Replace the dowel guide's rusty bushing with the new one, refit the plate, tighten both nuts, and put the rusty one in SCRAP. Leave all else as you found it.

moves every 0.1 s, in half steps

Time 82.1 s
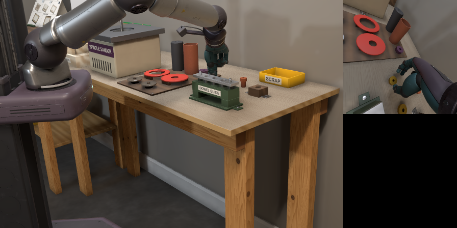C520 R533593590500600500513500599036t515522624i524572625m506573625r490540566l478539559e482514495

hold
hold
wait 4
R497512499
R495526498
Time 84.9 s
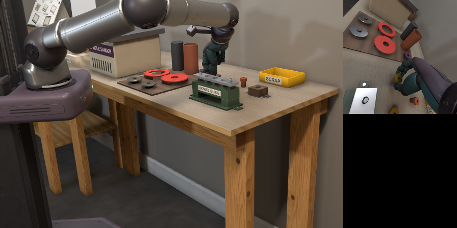C520 R532590589500600500471500596021t515529624i524565625m507565625r490541557l478541551e487524496

R484388470500398500500t501519494i498490497m499489496r500501499e527508551
R470402441500396500500t501517494i498491497m499490496r500502499e514496536
R458430414498396501500t501516495i498492497m499491496e506498515
R452460399499396503500
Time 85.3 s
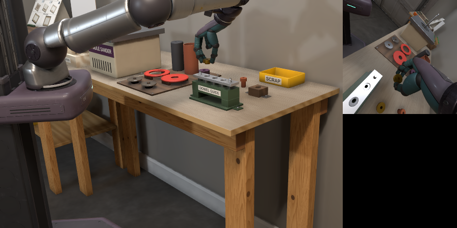C520 R529577582501600500428501570022t515528624i524565625m506564625r490543556l478542551e490524502

R455484404499404503500t502522493i498489497m500489496
R464500422499418503500t502525491i498488497m500488495e496490502
R474508446498440501500t502526491e497482506
R486516469i498487496m500487495e499488507
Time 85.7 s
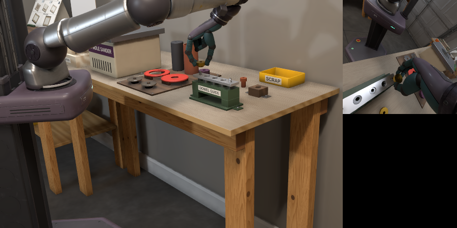C520 R523576568500600501403500526021t515529624i523566625m506564625r490543556l478542551e489523501

R493516486t502524491e500494504
R497514495498494501500t501523492i499488496m500488495
Rt501521493i499489497
Rt501520494m500489496
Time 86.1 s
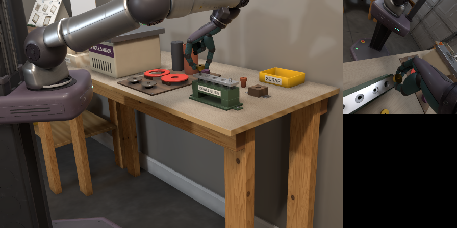C520 R522578567500600500402500522021t515529624i524565625m506564625r490543556l478542551e489523502

Rt501519494i498490497m500490496
R497498499t501518494i498491497
Rt501517495i499492498m500491497
hold
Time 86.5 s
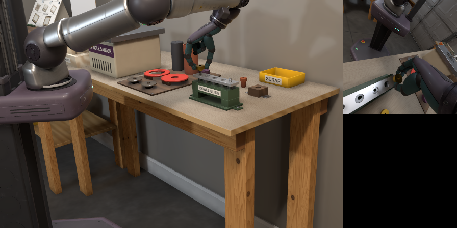C520 R522578567500600500402500522022t515528624i524566625m506565625r490543556l478542551e489523502

Rt501520494i499490497m499490496
R497500499
R497502499t501518494i498491497
R497506499
R497510499
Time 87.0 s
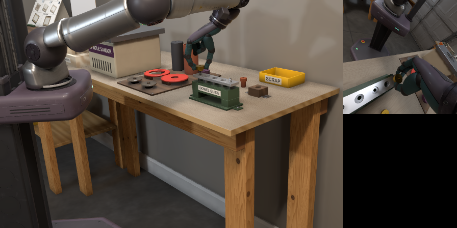C520 R522578567500600500402500522021t515529624i524565625m505565625r490543556l478542551e489523502

R497510499t502520493i498490497
R497510499t502522493i498489497m500488495
Rt502523492
Ri498488496
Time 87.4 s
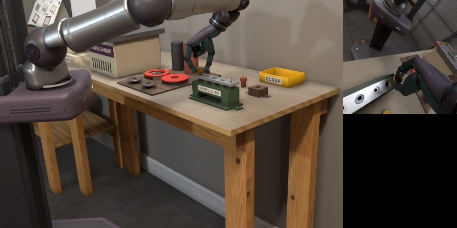C520 R522580567500600500402500522021t515529624i523565625m505564625r490543556l478542551e490523502

hold
Rt502522493i499489497
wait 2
R498500501500526500500t501521493i498490497m500490496
R500500500500554500500t501519494i498491497m501491496
R500500500502590499500
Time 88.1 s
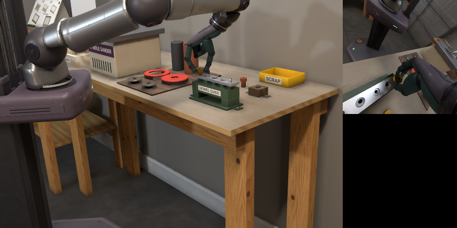C520 R522580567500600500406500533021t515528624i524565625m506564625r490543556l478542551e488523499

R498500501502616499500t501518494e439474412
R497498499502632499500t501519494
R497498499502640499500t501522493i498489497m499490496
R500498500502642499500t502525491i498488496m499488495
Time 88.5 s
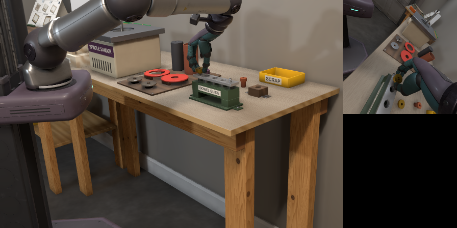C520 R522580567500600499447501585022t515528624i524565625m507564625r490543556l478542551e477516486

R498498501502642499500t502526491e392404457
R500498500502626499500t503526491
R500498500504606498500t502520494i499491498m500491497
R500500500504570498500t501507498i500497499m500497499
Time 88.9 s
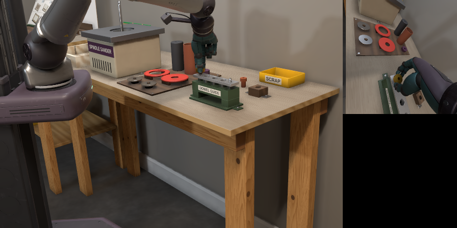C520 R522580567500600499516501599022t514528624i524565625m506564625r490543556l478542551e461500481

Rt500499500i500501500m500501500
Rt500497500i499504500m500503500
Rt501496500i499506500m500505500
Rt501491500i500511500m500511500r500498503l501498502
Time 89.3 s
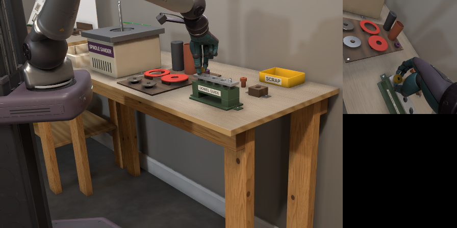C520 R522580567500600500532500595029t514524624i523569625m507567625r490543556l478542551e457496483

R498498501500500500500i500507500m500509500r500498506l500499503
Rt500495500r500500505l501498506
Rr500500503l500499504
Rr500500502
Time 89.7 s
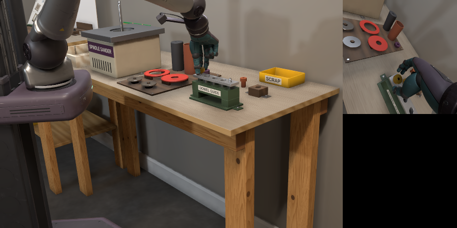C520 R522580567500600500532500595044t515517624i524576625m507576625r490542562l479540556e457495483

R497498499r500500502l500500502
R497500499r500500502
Rr500500502
R497500499i500501500l500500501
R497500499r500499501
Rr500499501
Rr500499501l501500501
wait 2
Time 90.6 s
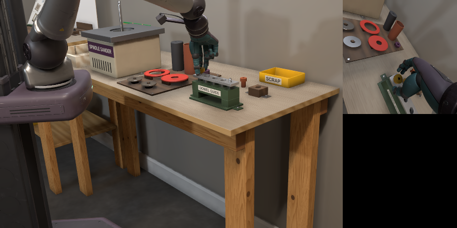C520 R522581567500600500532500595045t515517624i524576625m507576625r490540566l479539560e457496483

R490500528
R485500553
R490500568
R503498562
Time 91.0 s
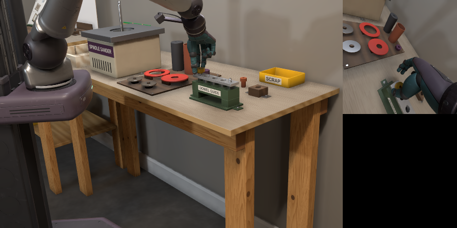C520 R520581574500600500532500595052t516510624i524576625m507576625r490540566l479539560e459494487

R525498548t500507500i500500501
R542498528t498510500
R548500502t495510499
R544500477t491508499
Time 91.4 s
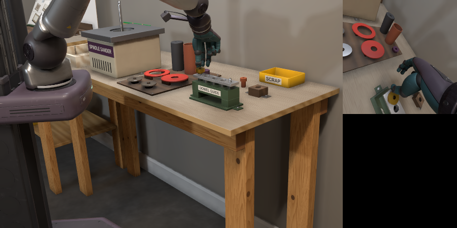C520 R526581579500600500532500595040t520522624i524577626m507576625r490540566l479539560e465494492

R525500458t491503500
R503500449t493498500
R478500457t496495501
R458500472t499492501
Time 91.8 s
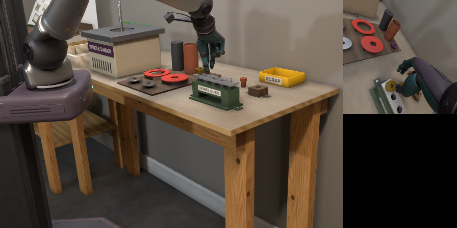C520 R527581572501600500532500595036t508525623i524576626m507576625r490540566l479539560e463496488

R451500496t503491501
R451500519t508491501
R467500540t513495501
R488500551t516503501
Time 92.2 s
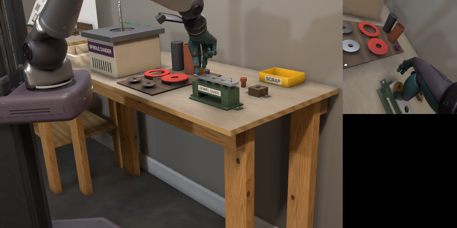C520 R521581573500600500532500595056t507506624i524576626m507576625r490540566l479539560e460493488

R518500547t513511501
R540500529t506515500
R548500502t500513500
R543498478t495510500
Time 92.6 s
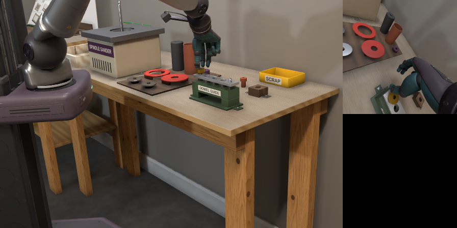C520 R526581579500600500532500595041t525521624i524576626m507576625r490540566l479539560e465494492

R526500459t493504500
R504500451t491499500
R479502455t491493501
R458502468t494487502
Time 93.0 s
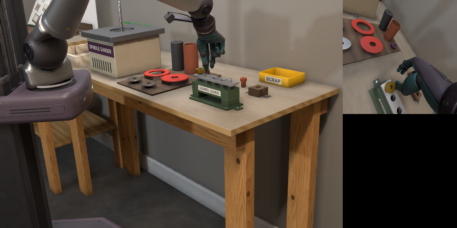C520 R527581573501600500532500595028t511533622i524576626m507576625r490540566l479539560e463496489

R449504493t499482502
R449504515t505479503
R463504537t513482503
R486500550t518494502
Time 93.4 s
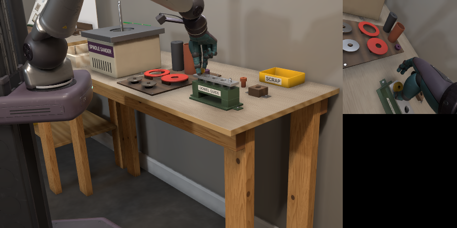C520 R522581573501600500532500595057t505505624i524576626m507576625r490540566l479539560e460493488

R517500545t516506501
R538500530t509512500
R547498503t502515500
R544498480t497514500e519528485
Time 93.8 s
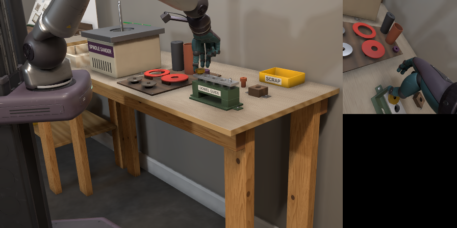C520 R525581579500600500532500595050t528511624i524576626m507576625r490540566l479539560e465494492

R528500458t494509500e502524470
R507500449t491502500
R480502452t489495501
R459504465t486486503
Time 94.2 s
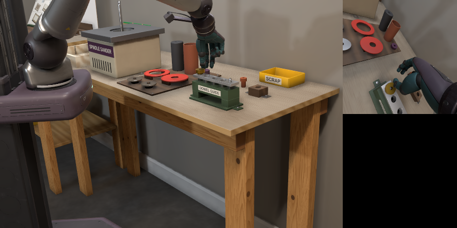C520 R527581574500600500533500594023t520539620i524576626m507576625r490540566l479539560e464496489

R451504487t487478504
R453506509t491470505
R468506526t496463505
R490506532t500459505
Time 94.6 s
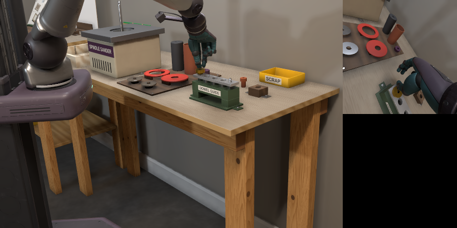C520 R521580577501600500532500595029t509533621i524576626m507576625r490540566l479539560e461493489

R518508527t502460502
R536508513t504463500
R544508489t502469498
R542508467t498475498
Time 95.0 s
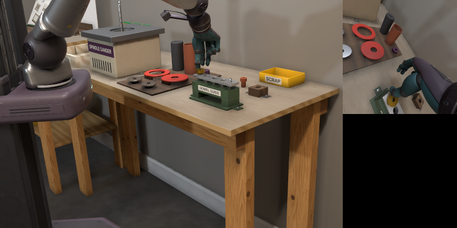C520 R525580580500600500532500595049t524513624i524576626m507576625r490540566l479539560e465494493

R527508448
R507510435t486479498
R476510427t484476498
R452512426t487472498
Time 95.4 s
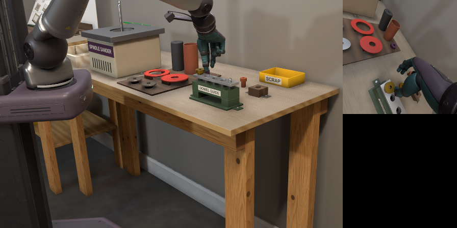C520 R527581572500600499533501594055t509506624i524576626m507576625r490540566l479539560e463495489

R449508450t499480498
Rt504510501
Rt506518502
Rt505517502
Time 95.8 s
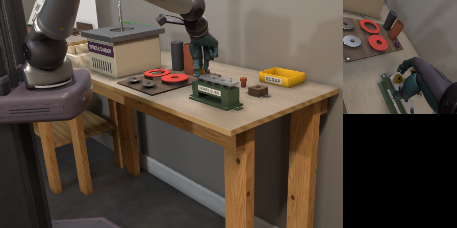C520 R522581567500600500532500595054t512508624i524576626m507576625r490540566l479539560e458495484

hold
hold
hold
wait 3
R491498525
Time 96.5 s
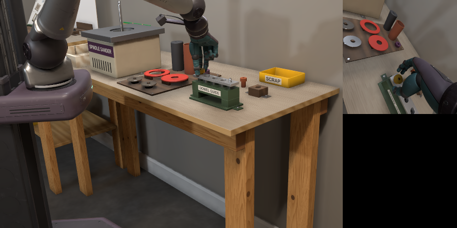C520 R522581568500600500532500595045t515517625i524576626m507576625r490540566l479539560e458495484

R486498552
R489498566
R504498563
R525498548t500507499
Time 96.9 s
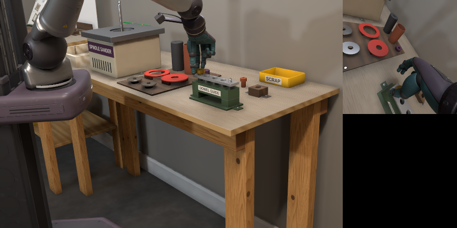C520 R521581577500600500532500595052t518510625i524576626m507576625r490540566l479539560e461493489

R542498528t498510499
R548498502t495509499
R544498477t491508499
R525500458t491502500
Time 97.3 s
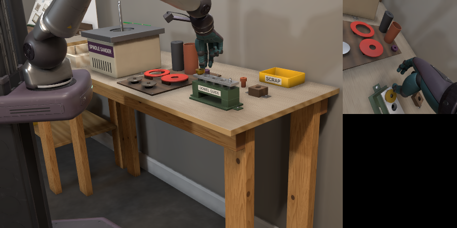C520 R528581578500600500533500595038t516524623i524576626m507576625r490540566l479539560e465495492

R503500449t493498500
R476500458t497495500
R459500474t500493501
R452500498t503491501
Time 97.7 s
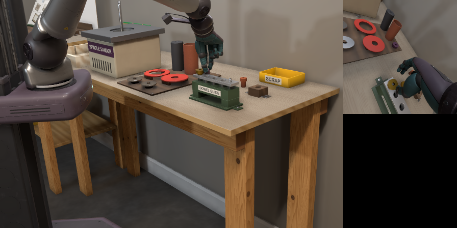C520 R525581571501600500532500595041t505521623i524576626m507576625r490540566l479539560e462495488

R452500520t507492502
R469500541t512497501e505490518
R491500552t514504501
R519500549t512512501
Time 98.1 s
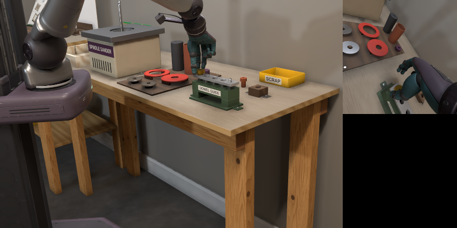C520 R521581575500600500532500595057t515504624i524576626m507576625r490540566l479539560e461493489

R542498537t505516500
R558498508t499515499
R560498478t495510499
R535498450t495502500
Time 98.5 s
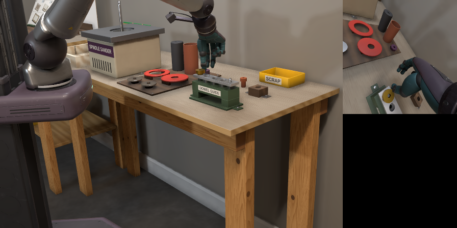C520 R530581578500600500532500595039t519522624i524576626m507576625r490540566l479539560e467496492

R502498434t496497500
R463498438t497495500
R438500451t498496500
R444498470
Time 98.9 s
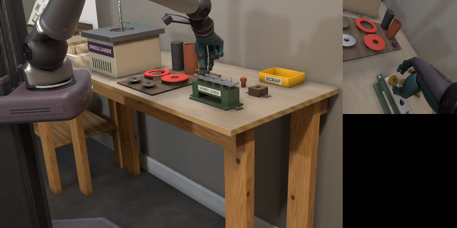C520 R525581568500600500532500595044t515518624i524576626m507576625r490540566l479539560e461496485

hold
hold
hold
R496500500
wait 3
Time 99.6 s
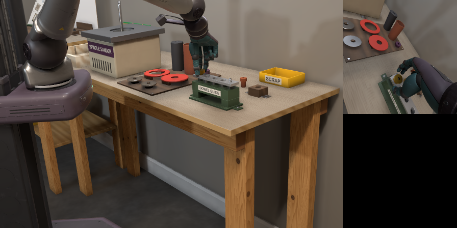C520 R522581567500600500532500595044t515518624i524576626m507576625r490540566l479539560e457495484

Rt500512500i500487499m500488500
R500498500
Rt500511500i500492500m500489500
Rt501507498i499497499m499498499r500500499l500500499
Rt502521493i498490497m499493496r500500497l500500497
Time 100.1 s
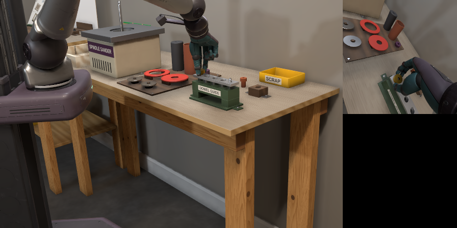C520 R522581567500600500532500595025t515526625i524566625m506566626r490540566l479539559e458495484

Rt503531487i498485494m499488493
Rt503524491i499488496m500491496r500500497l501500497
Rt503527490i498486496m500490496r500500497
Rt504530488i498485495m500488495r500500497l501501498
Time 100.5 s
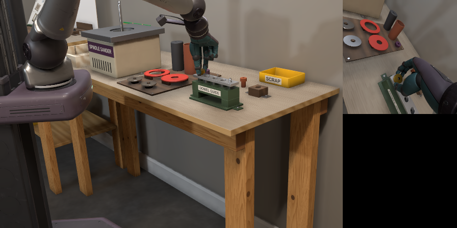C520 R522582567500600500532500595022t515528624i523565625m506565624r490540561l479540555e458495484

Rt505534485i498483494m499487494r500500497l500500498
Ri498483494r500500497l500500498
Rt505537484i497480493m499483494l500500498
R498496501500512500500r500501498l500501498
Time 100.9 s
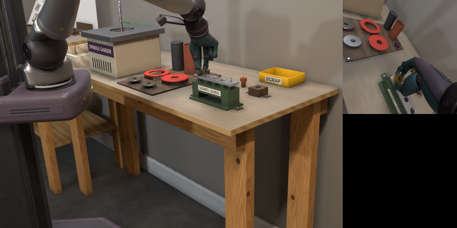C520 R522582567500600500532500595021t515529623i525565625m505564624r490540559l479540553e458495484

R498498501500534500500
R498498501500564500500t505534486i496482494m500486494l500501499
R496500502498590501500t504528490i497485495m501490495r499501499l500501499
R496500502500600500500t505523493i497487496m501493497
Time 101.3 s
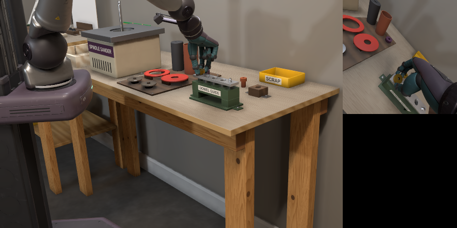C520 R522582567499600499563501578021t512528624i524564625m506564624r490541557l478541551e452484494

R498498501499588498500m500492497r500501499
R497498499501568497500t507525492r500502499e449434637
R499498498501554497500
R499498498501548497500t508527491m500490496e468470598
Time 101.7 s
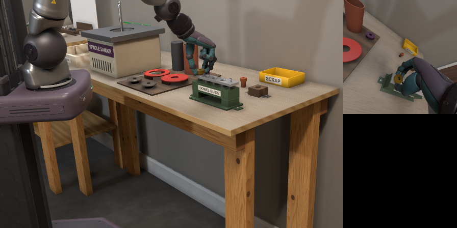C520 R522582567500600500588500548021t512528624i524564625m505564625r490543556l478542551e443471517

R500498500500546500500i498487496
R498498501500544500500t508527491
R498498501500544500500t509526491
R499498498499544498500
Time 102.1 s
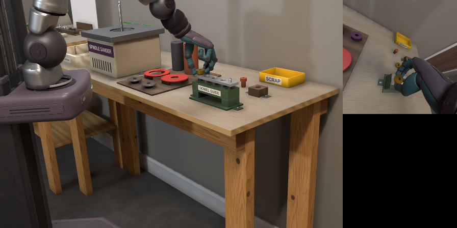C520 R522582568499600500597501525021t513528624i524563625m506564625r490543556l478542551e439467532

R499498498499544498500
R499496498499542498500
R499496498500542500500
R499496498500544500500
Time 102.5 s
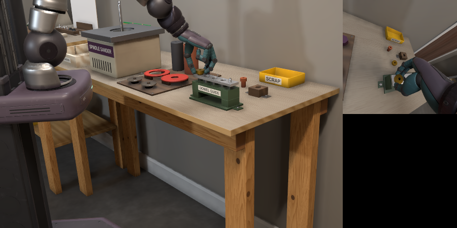C520 R522582568500600500600500502021t513528624i524563625m506565625r490543556l478542551e435467544

R500498496500560500500
R500498496499588498500
R500498496499612498500
R500496496499628498500
